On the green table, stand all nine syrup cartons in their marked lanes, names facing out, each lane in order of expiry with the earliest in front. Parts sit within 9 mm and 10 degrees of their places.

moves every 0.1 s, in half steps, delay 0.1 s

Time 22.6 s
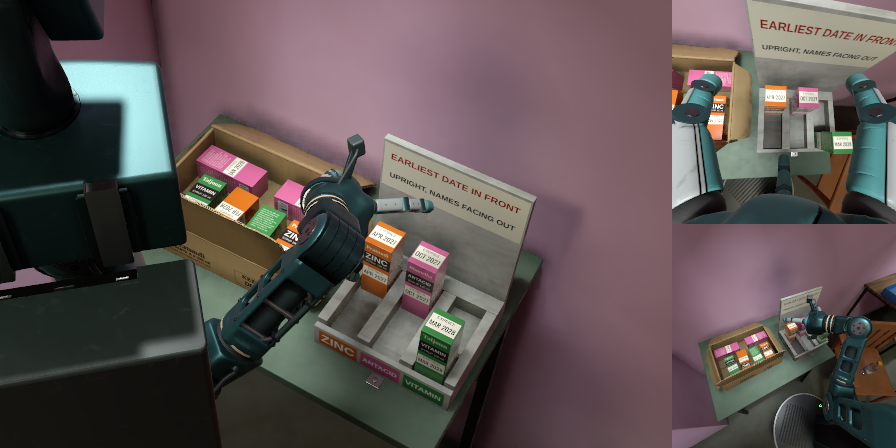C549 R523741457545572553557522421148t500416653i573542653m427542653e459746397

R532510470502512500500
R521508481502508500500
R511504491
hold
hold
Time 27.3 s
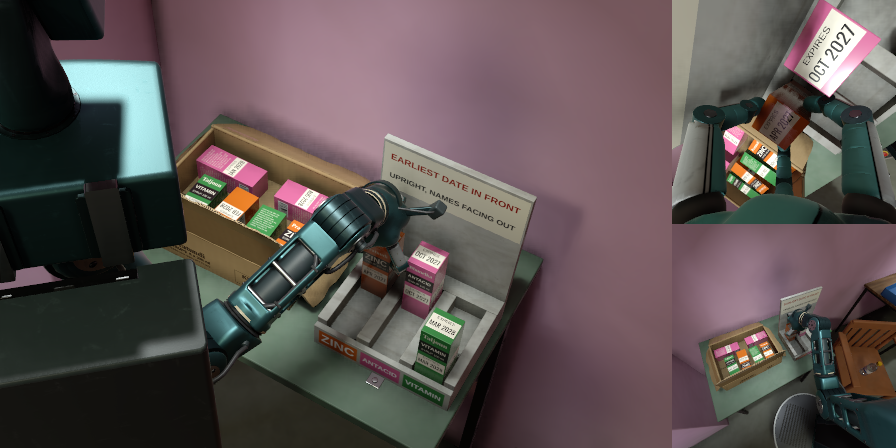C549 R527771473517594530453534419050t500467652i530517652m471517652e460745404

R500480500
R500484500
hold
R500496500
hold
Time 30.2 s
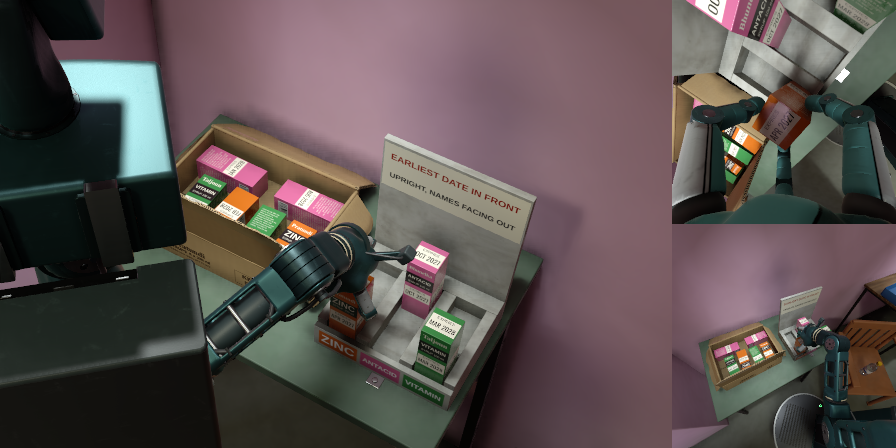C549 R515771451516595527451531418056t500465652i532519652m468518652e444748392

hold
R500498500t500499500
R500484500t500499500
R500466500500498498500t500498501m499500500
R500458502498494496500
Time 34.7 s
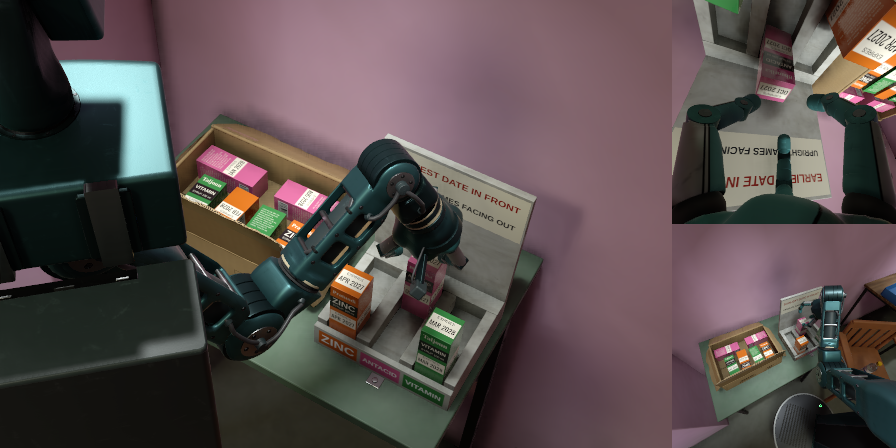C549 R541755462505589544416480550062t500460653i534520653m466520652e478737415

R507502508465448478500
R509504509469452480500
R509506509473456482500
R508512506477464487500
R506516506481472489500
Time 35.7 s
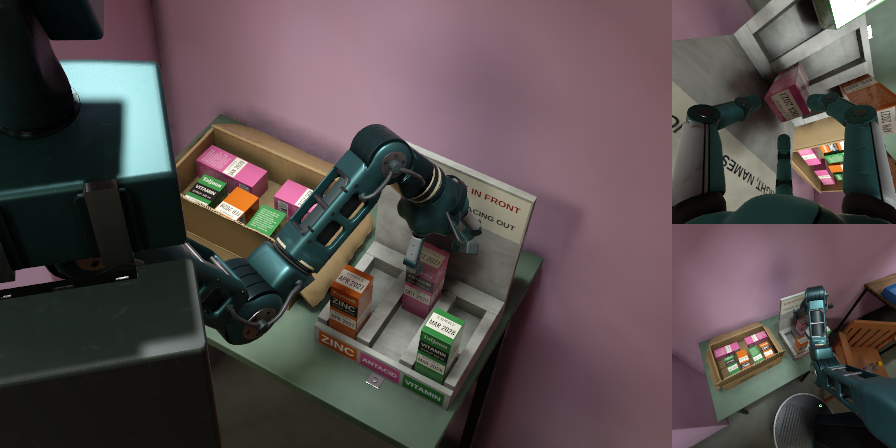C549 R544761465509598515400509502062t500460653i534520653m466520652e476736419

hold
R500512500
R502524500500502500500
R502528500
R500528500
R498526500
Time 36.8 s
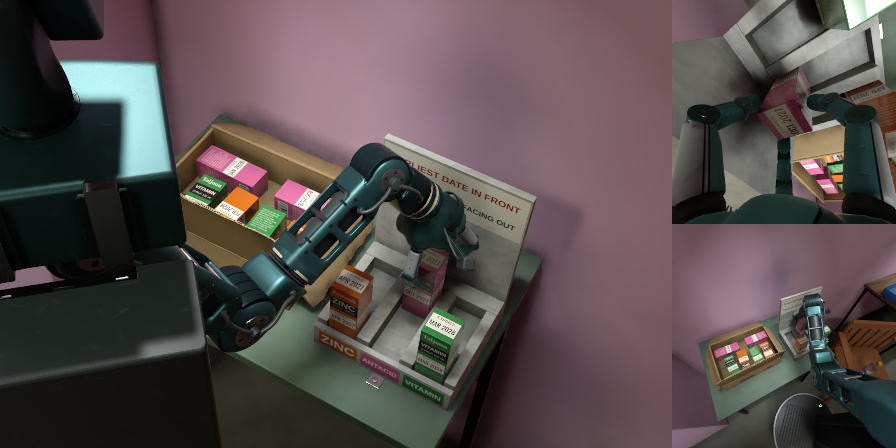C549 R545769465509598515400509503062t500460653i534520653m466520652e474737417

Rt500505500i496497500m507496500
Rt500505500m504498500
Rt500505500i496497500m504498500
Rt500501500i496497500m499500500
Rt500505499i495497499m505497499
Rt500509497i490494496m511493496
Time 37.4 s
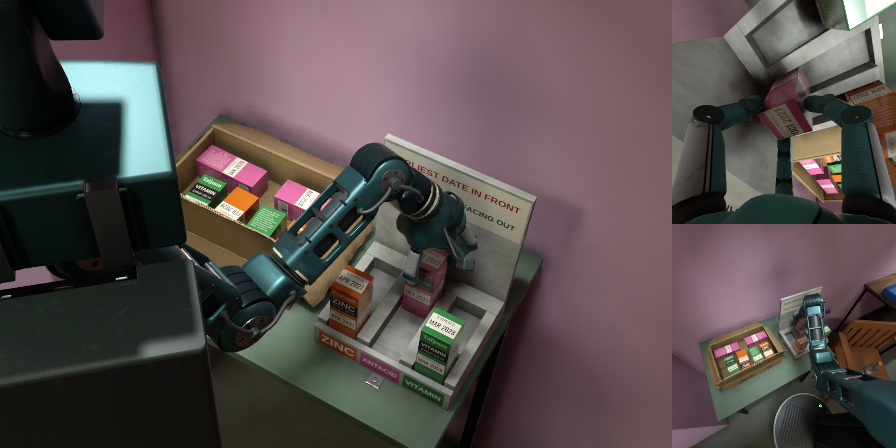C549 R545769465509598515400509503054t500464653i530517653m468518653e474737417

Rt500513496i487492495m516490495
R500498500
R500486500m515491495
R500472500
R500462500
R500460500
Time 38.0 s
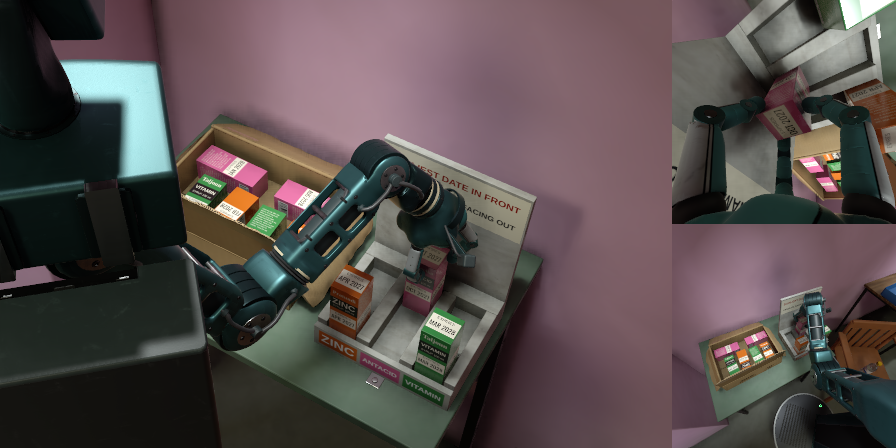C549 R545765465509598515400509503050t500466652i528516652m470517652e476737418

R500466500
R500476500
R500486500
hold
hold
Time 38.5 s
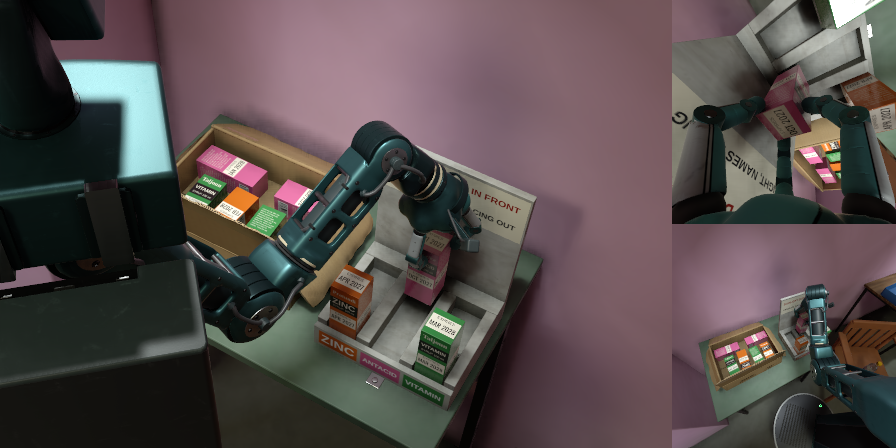C549 R545759465509598515400509503050t500466652i528516652m470517652e477735420

hold
R484490505502500500500
R467480510504498500500
R449472515504496500500
R433466520506496502500
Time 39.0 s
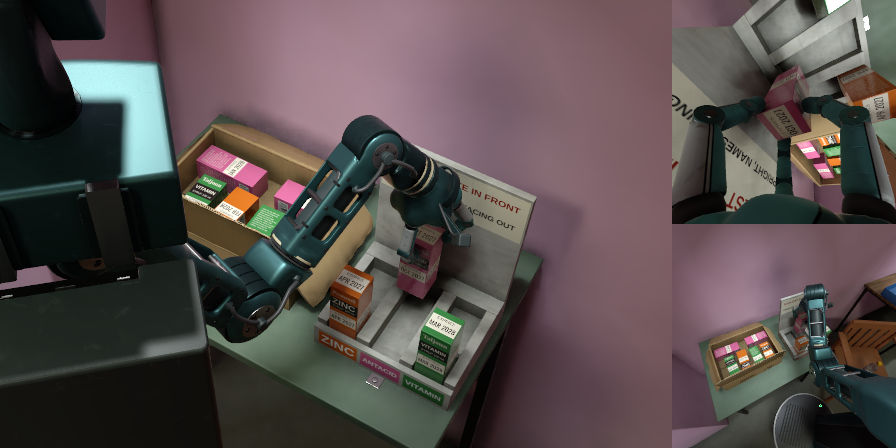C549 R538755467509598517400509502050t500466652i528516652m470517652e475736420

R418462525508496504500i488494496m514491495
R410462524510496505500i488494496m514491495
R409466516508496504500i488494496m514491495
R411470507506494504500i488494496m514490495
R424478491504494504500i488494496m513490495
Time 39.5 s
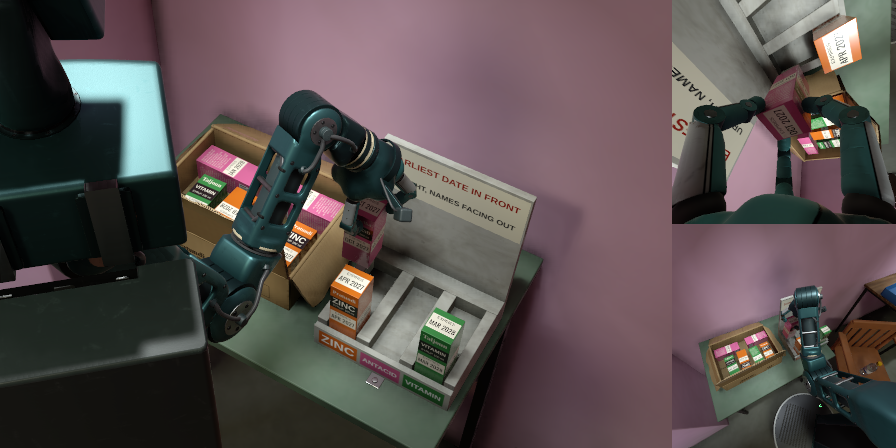C549 R515746472505597524400506498050t500466652i528516652m470517652e466739421

R437486476i488494496m513490495
R451496457498498504500i488494496m513490495
R458506439494498504500i488494496m513490495
R460518427490498503500i488494496m513490495
R459528421488500505500i488494496m513490495
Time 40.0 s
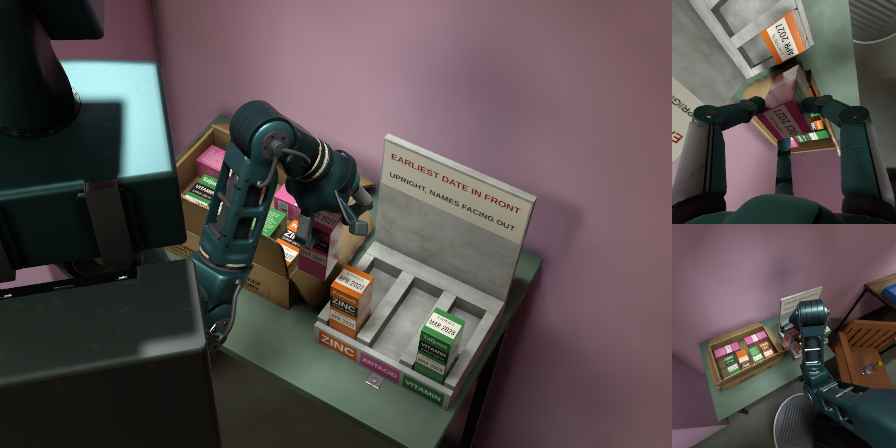C549 R501746459503598522400504496050t500466652i528516652m470517652e459743413

R460538427488502505500i488494496m513490495
R466546436488504503500i488494496m513490495
R473554452492506500500i488494496m513490495
R480560467496506496500i488494496m513490495
R483564483500506492500i488494496m513490495
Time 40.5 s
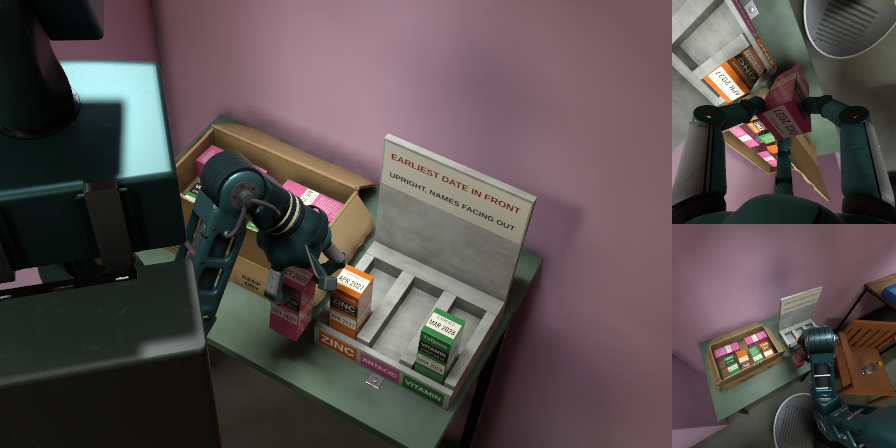C549 R493759444503599514400503500050t500466652i528516652m470517652e446747396

R486566497503504488500i488494496m513490495
R490558501503502490500i488494496m513490495
R494546502i488495496m513489495
R498532502i488495496m513489495
R500522502i488495496m513489495
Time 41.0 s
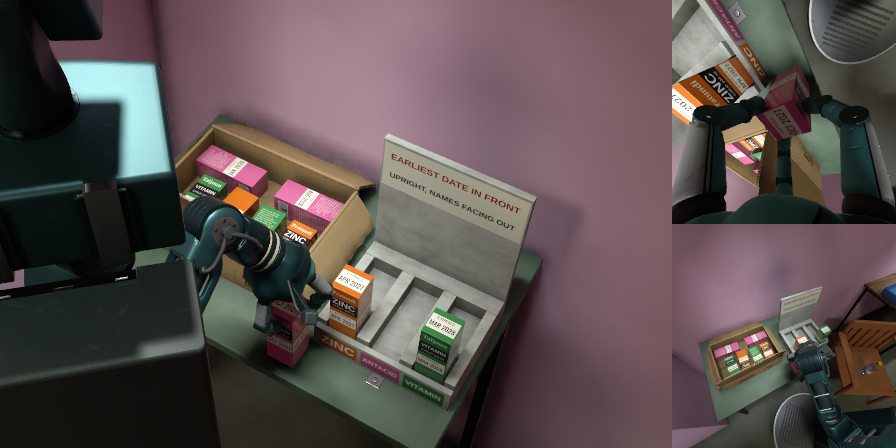C549 R491774443509599515400509502050t500466652i528516652m470517652e439747383

R502516500i488495496m513489495
R500514500i488495496m513489495
Ri488495496m513489495
Ri489495496m513489494
Ri489495496m513489494
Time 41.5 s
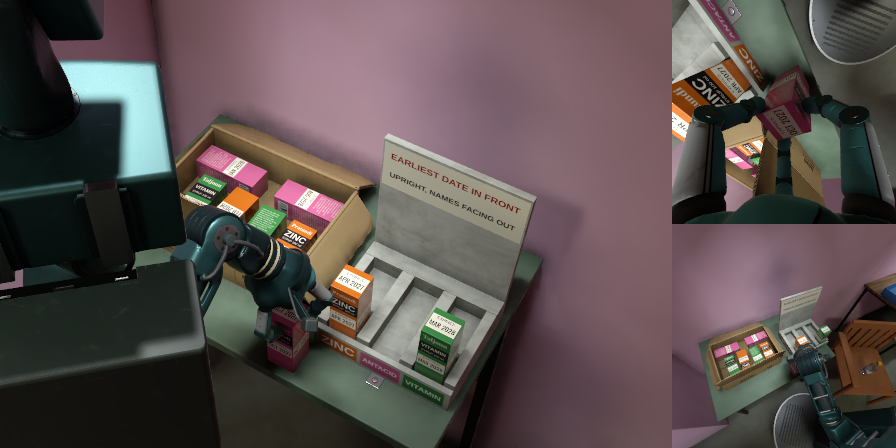C549 R491776443509598515400509502050t500466652i528516652m470517652e438747382

Ri489495496m513489494
R500502500t500508497i491496497m510492496
Rt500503499i497499499m503497499
Rt500499500i501500500m500500501
Rt500499500i501501500m499501500
R502500500t500498500i502501500m499501500
Rt500498500i502501500m498501500
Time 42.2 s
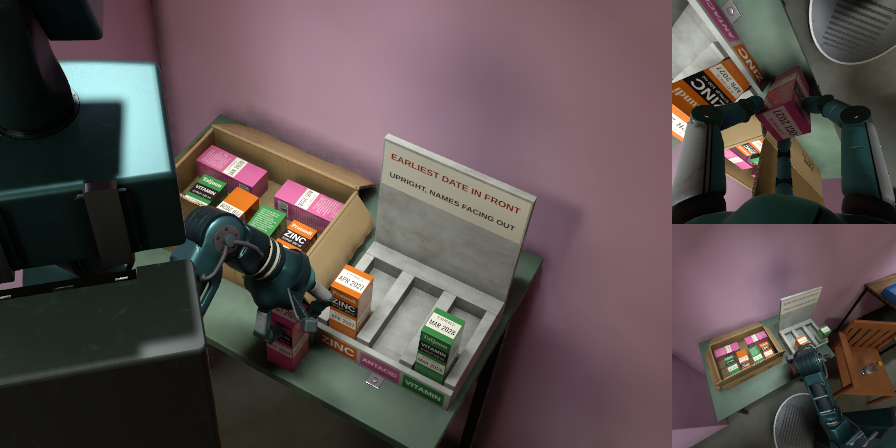C549 R491777443509598515400508502054t500464652i529517652m468518652e438747382

Rt500496500i504502500m497502500
R500500500
Rt500498500
Ri502501500
R500496500
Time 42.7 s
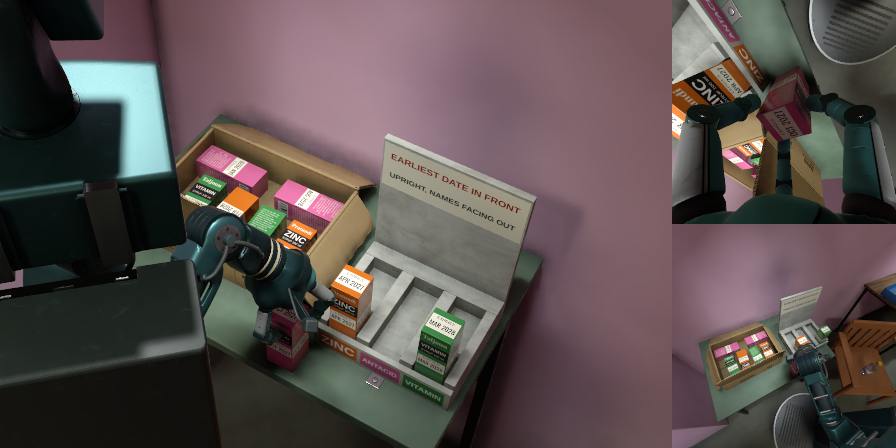C549 R491777443509598515400509502062t500460652i533519652m465520652e438747382

R500482500
R500466500502502500500
R504454496
R512448493502504500500
R526446494504508502500
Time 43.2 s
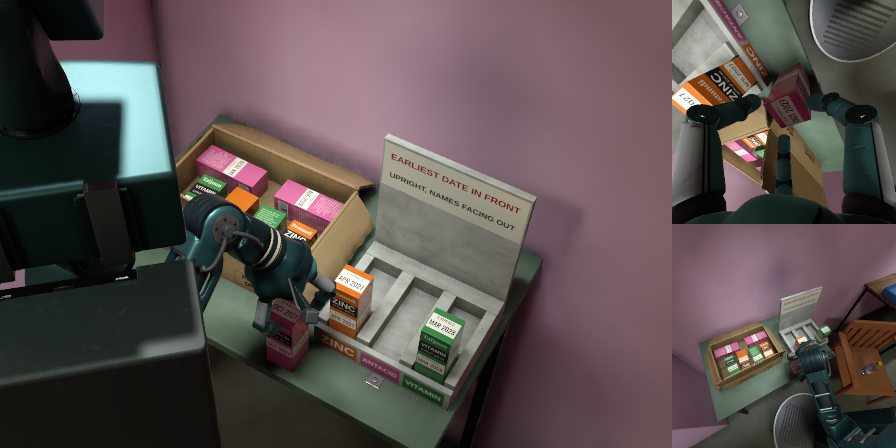C549 R492767443509598516400509504062t500460652i534520652m465520652e440747386

R538448500506514506500
R543458521505516508500
R541468545505516508500t500497500i503502500m498501500
R540478571507518508500t500493500i506504500m495503500
R536486590509518509500
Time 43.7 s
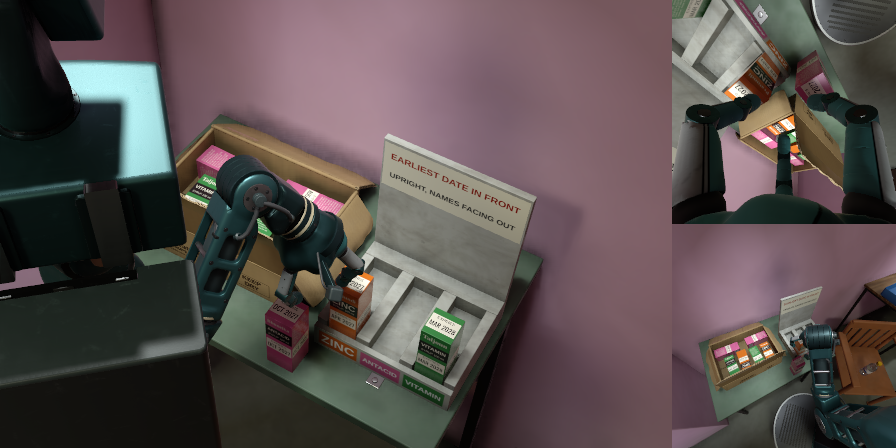C549 R503757451505598521402501518067t500458652i536521652m464521652e453746404

R528492602509518511500t500496500
R521498608509520511500
R509506609509520511500
R497514608511520511500
R487522605511520511500
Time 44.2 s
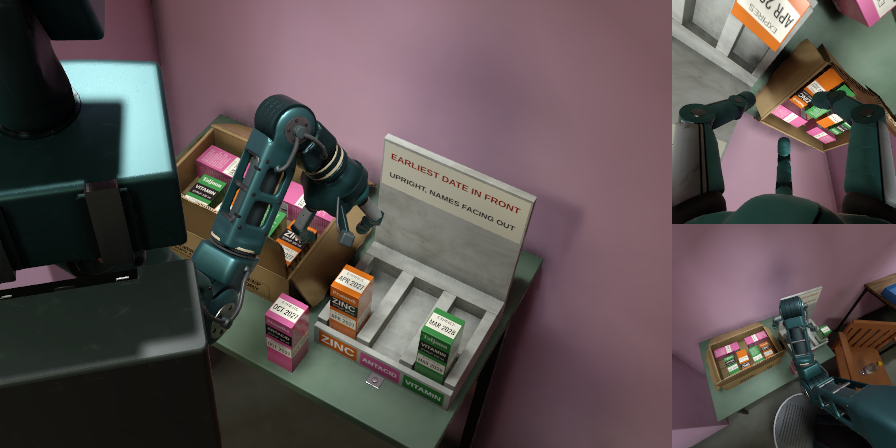C549 R507757480499596529407489535075t500454652i540523652m460523652e463739424

R480526603511520509500
R474530601513520509500
R472532600513520511500
R470534598513520511500
R470536596513520509500
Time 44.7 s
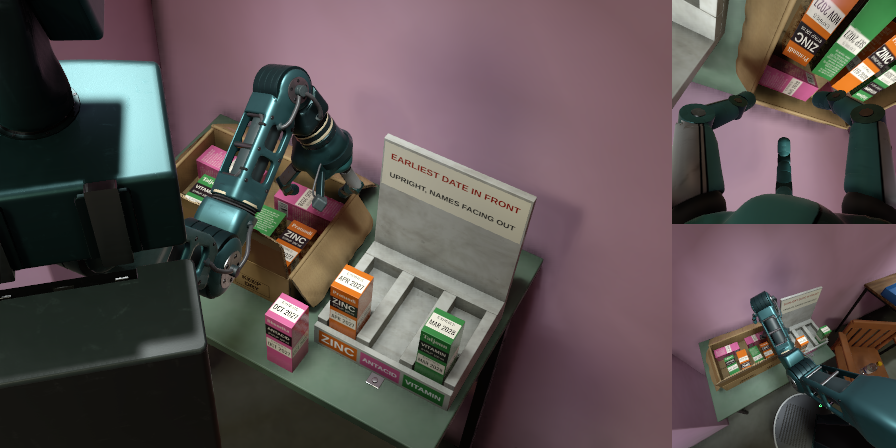C549 R500766508497592539417476550075t500454652i540523652m460523652e463732437

R472540588511518509500
R475542577509516509500
R481544555508512506500
R486546535506508504500
R495540516
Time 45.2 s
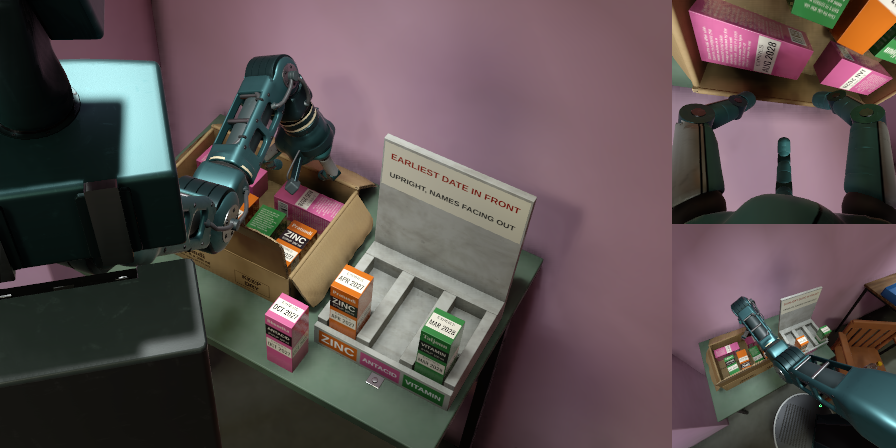C549 R494777526497588546426466558075t500454652i540523652m460523652e462724447

R500530506502502500500
R500516500
hold
R500500498
hold
R500502500
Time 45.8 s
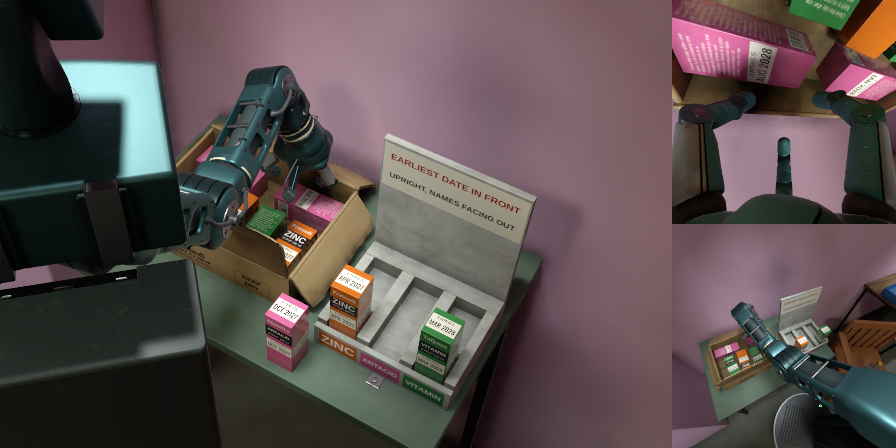C549 R494781527497588547427466559075t500454652i540523652m460523652e462724447

R498508500500498500500
R498514498
R498518498
R500514500
R500510500
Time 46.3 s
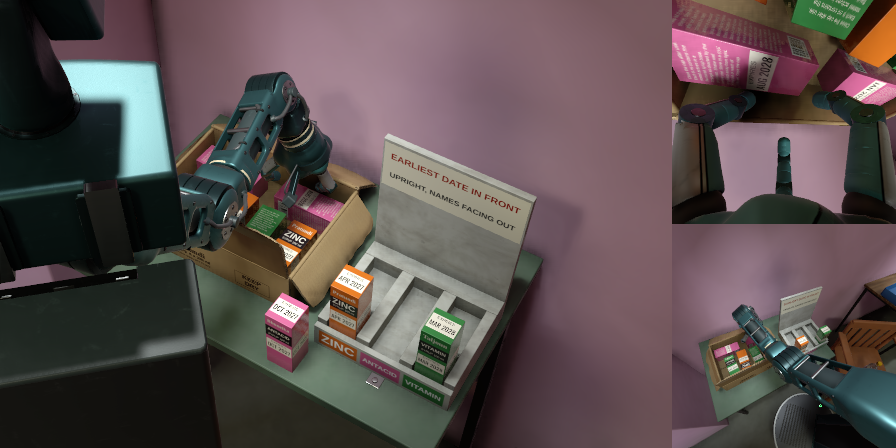C549 R494785527496588547426466558075t500454652i540523652m460523652e462724447

R500508500502500500500
hold
R498504496
R495502492
R493502486
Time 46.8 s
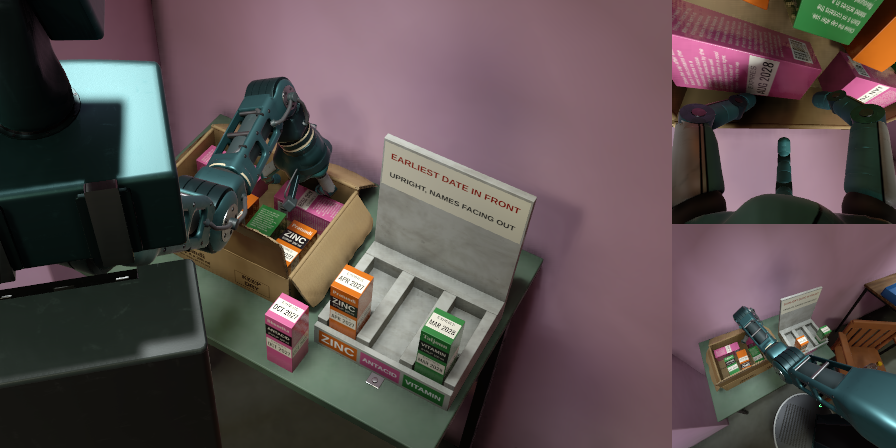C549 R493786526496588548426465558075t500454652i540523652m460523652e461725446

R491502483t500499500
R491500485
R494494494
R502486504
R504478506t500499500
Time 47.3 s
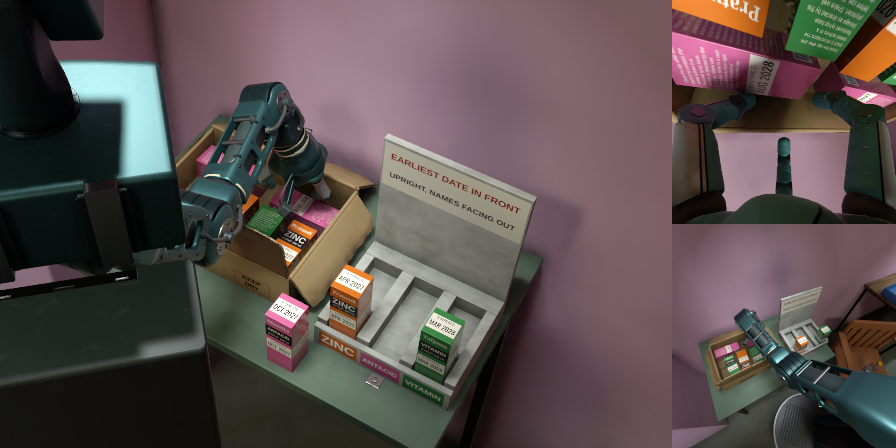C549 R492785524496588548426465558075t500454652i540523652m460523652e460728444

R502474502
R500476500
R500480500
R500488500
hold
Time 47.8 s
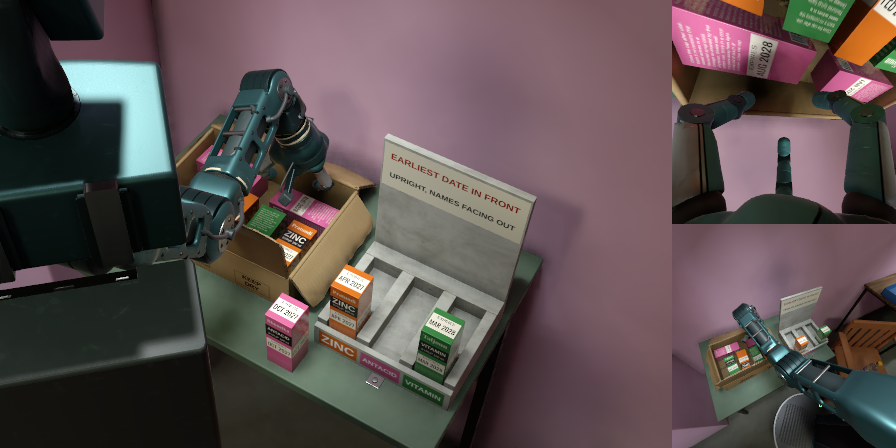C549 R492779524496588548426465558075t500453652i540523652m460523652e461727444

hold
hold
R500500500500510504500
R500498498501524508500
R502494498505538514500
R502492496507548518500
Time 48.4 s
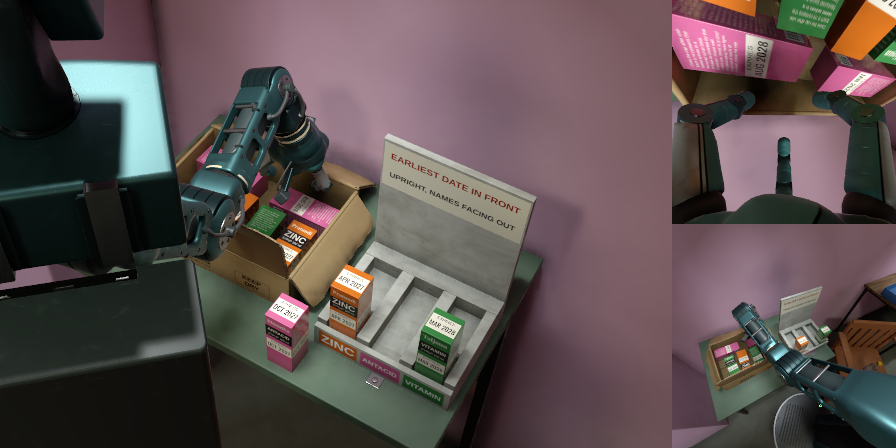C549 R492779524498587549435462566075t500453652i540523652m460523652e461727445

R502492496507556520500
R502494494507562522500
R502496494507564522500
R502496494506564524500t500502500i499499500m501499500
R502498494506564524500t500503500i496498500m504498500
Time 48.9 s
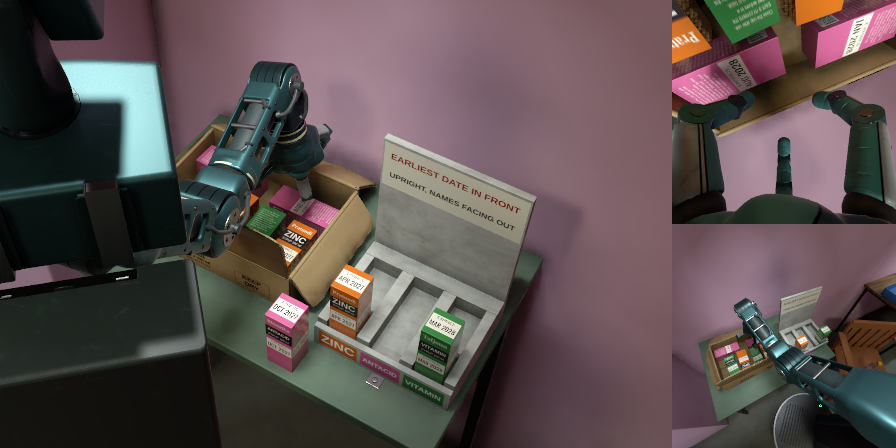C549 R493777523510584553487449585075t500453652i540523652m460523652e463725446

R502498494506564524500t500502500i499499500m501499500
R502498494506564524500t500503500i496498500m504497500
R502498494507564522500t500501500i501500500m499500500
R502500494505564522500
R502500492504564524500t500499500
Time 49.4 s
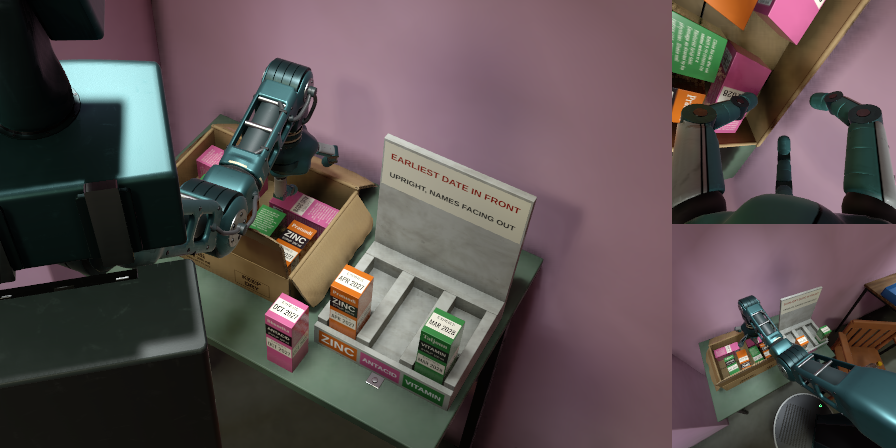C549 R494777521522585548547448571069t500457652i537521652m463521652e465725445

R502498492506564524500
R502498492506564524500
R502498494504564524500
R502496494504564524500
R504496494504562524500
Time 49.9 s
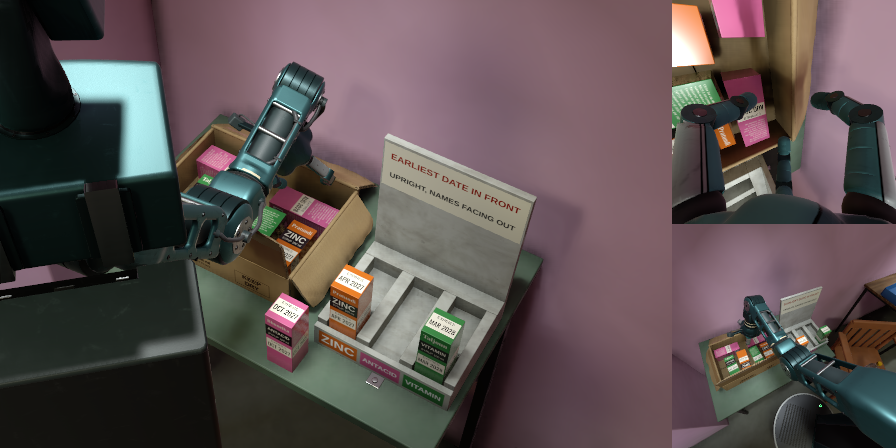C549 R495776519528589537588461526071t500456652i538522652m462522652e467726443

R504496492504564526500
R502496494504564526500
R502496492504564524500
R502496492504562524500
R504496494506562526500
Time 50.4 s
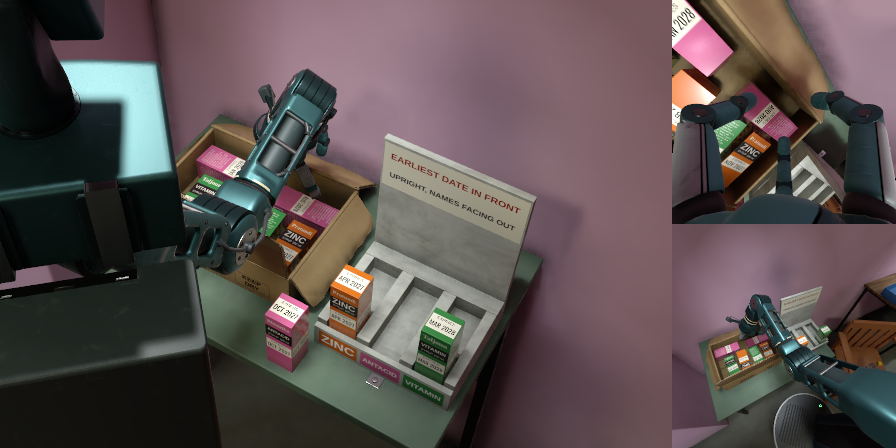C549 R495775517525594524594483469071t500456652i538522652m462522652e468729439

R504496494506562526500
R504498492504562524500
R504502494503554522500
R502508494503548520500
R502518496503538516500
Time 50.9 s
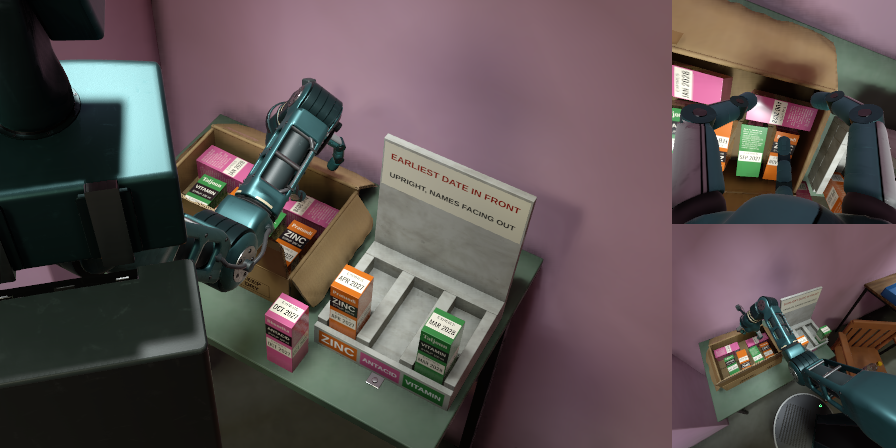C549 R496775515514598517565504424071t500456652i538522652m462522652e468732435

R502526496503526510500
R502530498502514506500
R500528498
R500518500
hold
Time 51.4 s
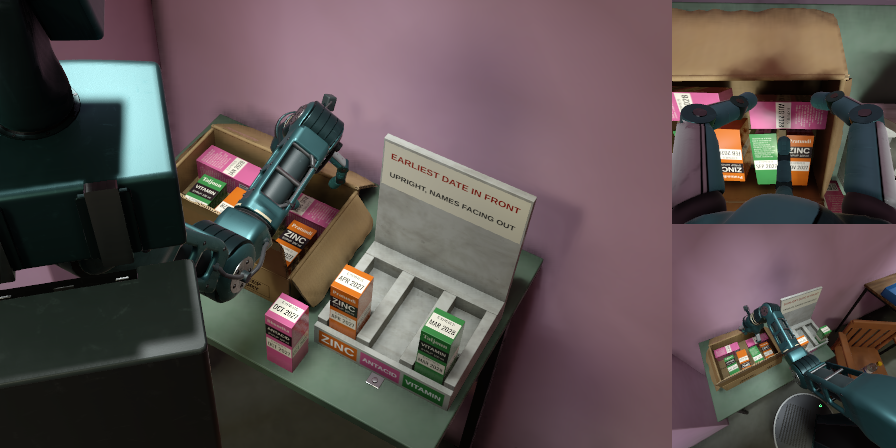C549 R497782515509598517550510414071t500456652i538522652m462522652e467733433

hold
hold
hold
R500506500
R500514500500502498500
R500516500
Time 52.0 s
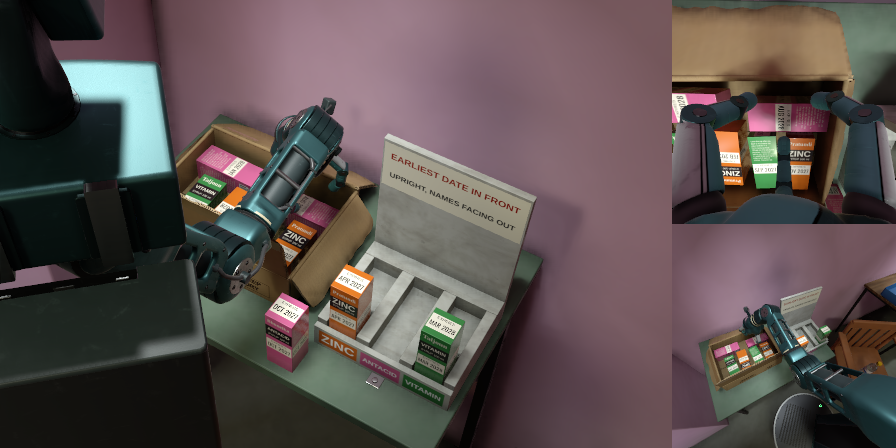C549 R497784515510598517550510414071t500456652i538522652m462522652e467733433

R500514500
R500512500
R500510500
hold
R502502502
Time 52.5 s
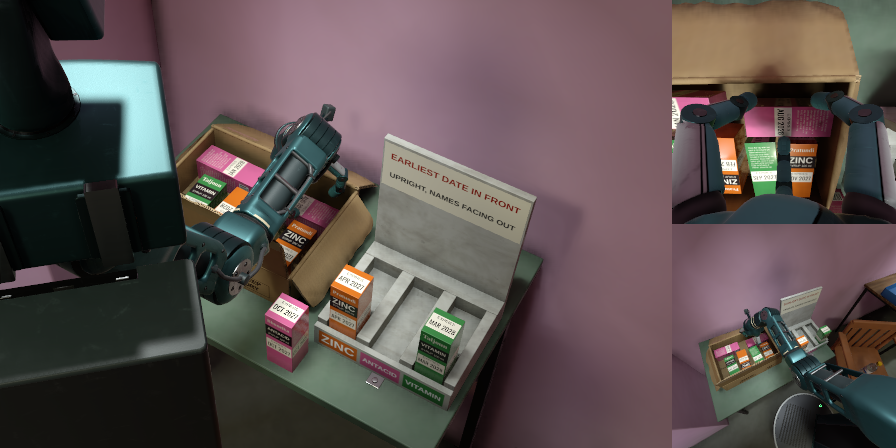C549 R497786515510598517550510414071t500456652i538522652m462522652e467733432

R504502506
R505502510
R507502512500500500500
R507502510
R502498504
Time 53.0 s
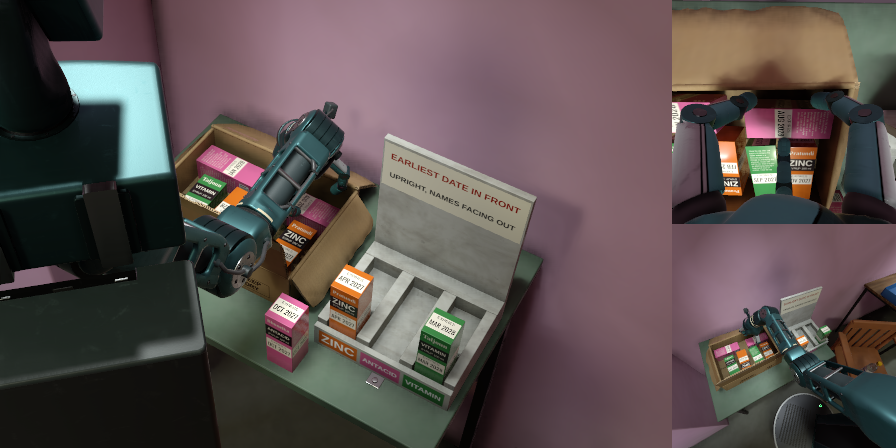C549 R498786517510598516550509414073t500456652i538522652m459523652e468731435

R498492498
R498492496m503498500
Rm501499500
hold
hold
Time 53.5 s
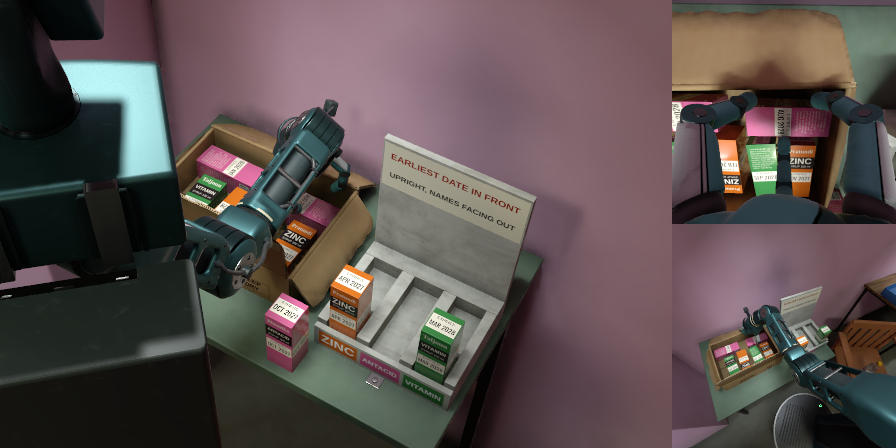C549 R498785516510598517550509414071t500456652i538522652m462522652e468732434

R498500500
R498504496
R496506494500502500500
R497508492
R496508494500502502500
R498510498
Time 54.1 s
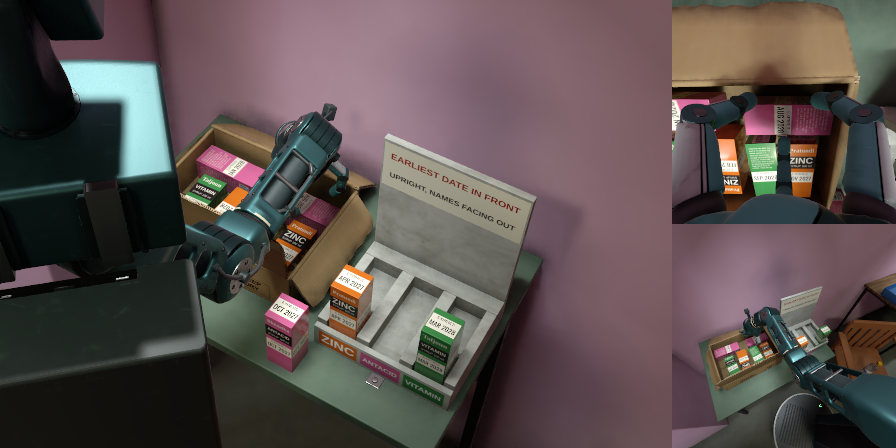C549 R497787515510598516549510413071t500456652i538522652m462522652e467733433

R500512500
R500512500
R500510500
R500512500
R500512500
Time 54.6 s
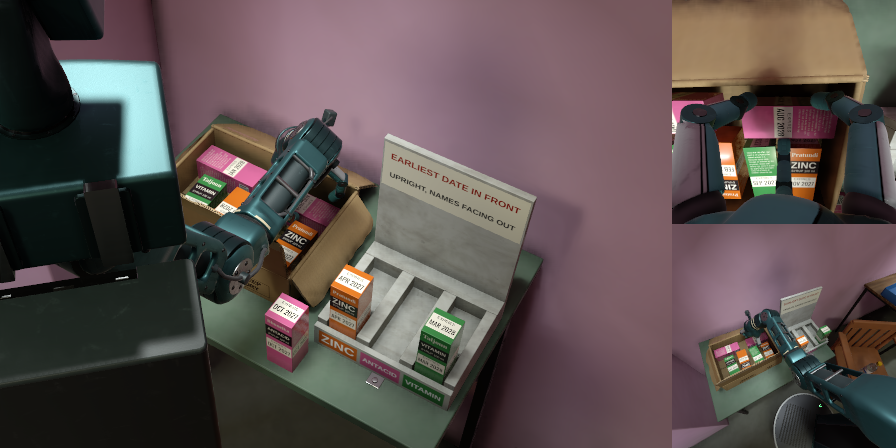C549 R497790515509598516548510413071t500456652i538522652m462522652e467733433

R500512500
R500512500
R500512500m499500500
R502510500
R502508500
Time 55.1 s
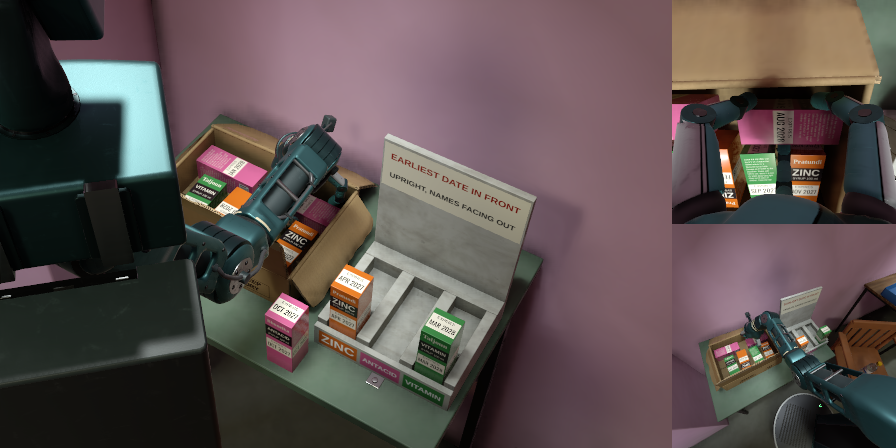C549 R497793515509598516548510413072t500456652i538522652m462522652e467733433

R500504500
hold
Rt500502500i498499500m502499500
Rt500508500i494496500m507496500
Rt500502500i499499500m501499500
Rt500503499i495497499m506497499
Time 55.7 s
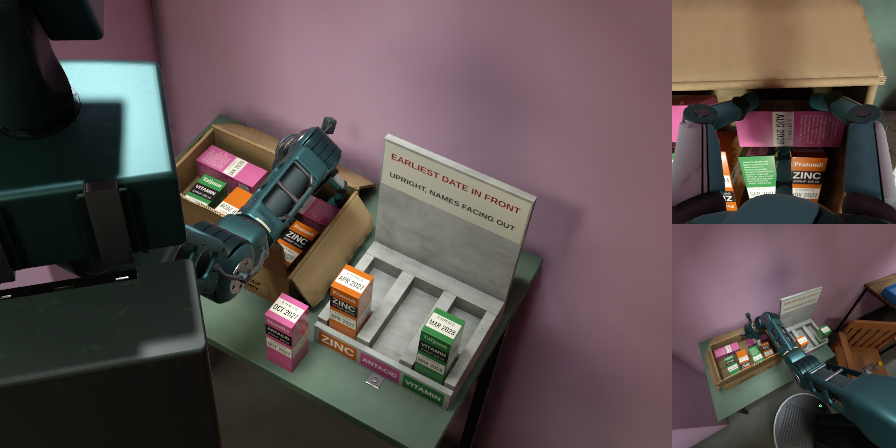C549 R497793515510598516548510413066t500460653i535520652m463521653e467733433

Rt500506498i491495498m511494497
Rt500510498i487492497m515491496
Rt500509498
Rt500510498i488493497m517490496
hold
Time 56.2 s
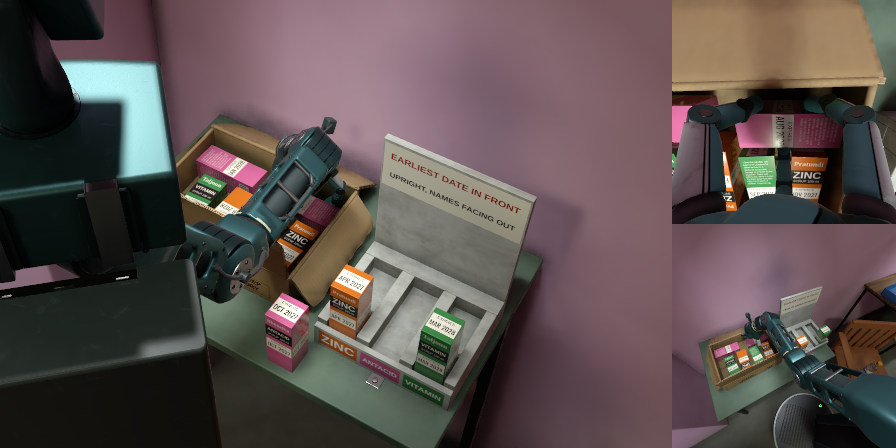C549 R497793515509598516549510413058t500464651i530517651m463521652e467733433

hold
hold
R500482500
R500464500
R500450500
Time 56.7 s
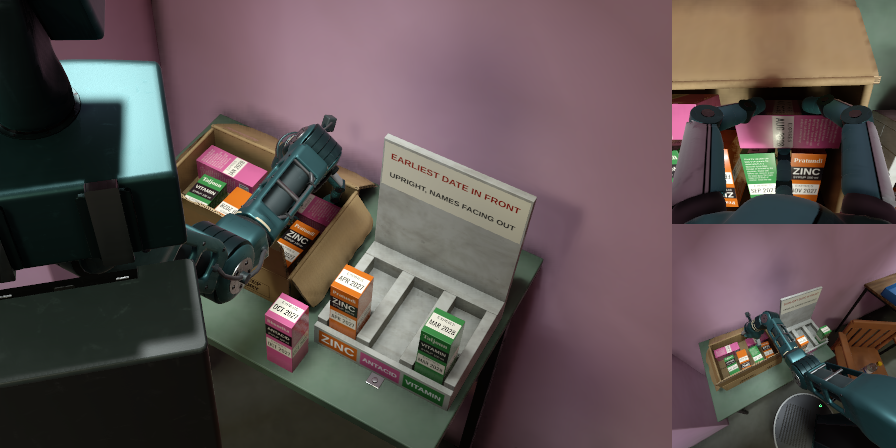C549 R497790515509598516549510413056t500466651i529517651m463522653e467733433

R500446498
R500452500
R500466500
R500482500
hold
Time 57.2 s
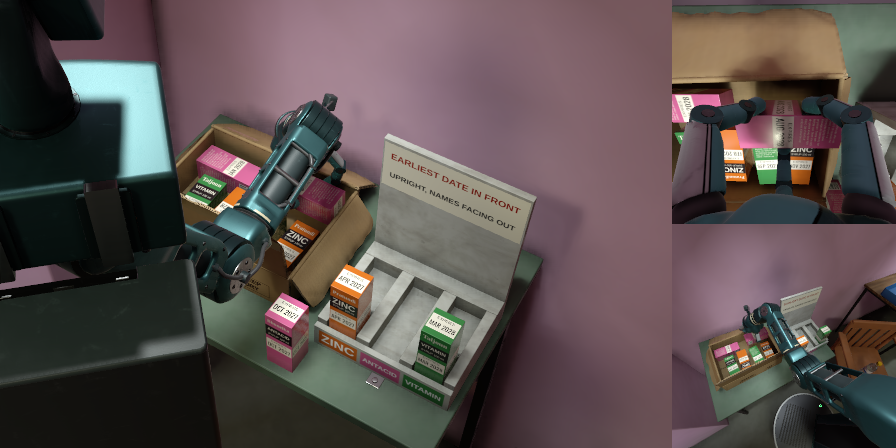C549 R497780515509598517548510413056t500467651i528516651m463522653e467733433

hold
hold
R492488498506492494500
R484474495515484489500
R475464488523476481500
R469458478528470476500
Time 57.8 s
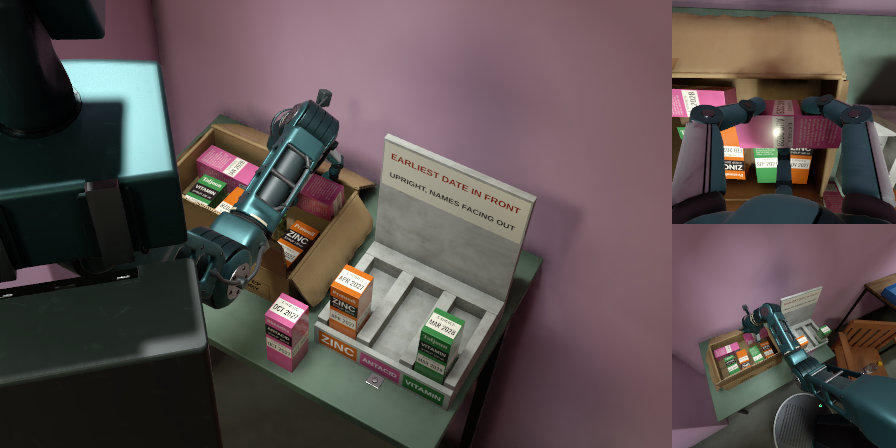C549 R495776514513596525556513418056t500467651i528516651m463522653e464737428

R464456470534464470500
R462452466536460468500
R460452461538458466500
R458450461538458466500
R458452461538460466500
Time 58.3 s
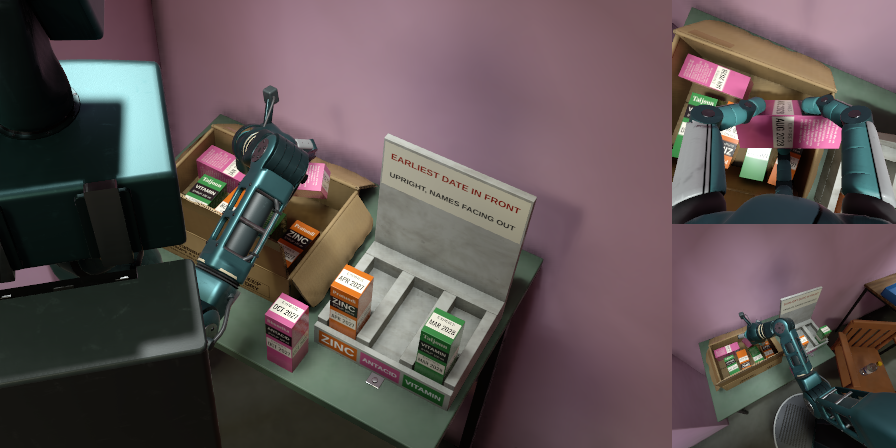C549 R485763507524576560584515448056t500467651i528516651m463522653e453745408

R458450459538460464500
R456450459538460464500
R456448459538460464500
R454444459538460464500
R453442457538460462500
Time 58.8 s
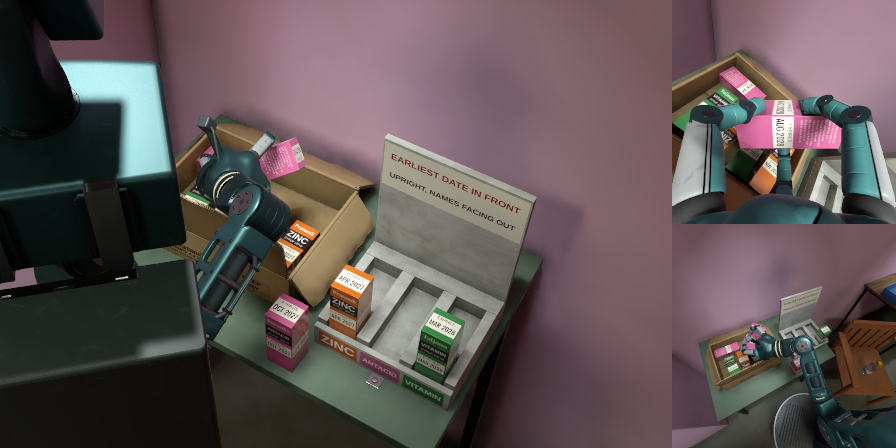C549 R473748496515542590599496486056t500467651i528516651m463522653e444748392

R449442451538460462500
R445446446536460462500
R442462438536460464500
R438480430534460464500
R438500430530462466500
